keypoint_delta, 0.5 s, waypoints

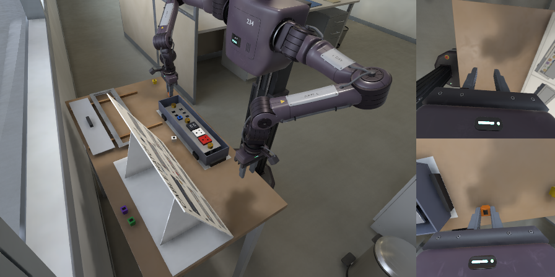R -161 803 1206, 0 100 1, -48 -1 87, 21. L 188 735 610, 0 100 0, -84 0 -55, 38. Base. Camera 830, 4 69 73, 100 -6 0

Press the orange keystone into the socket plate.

R510440480487501515512501481 B500500500
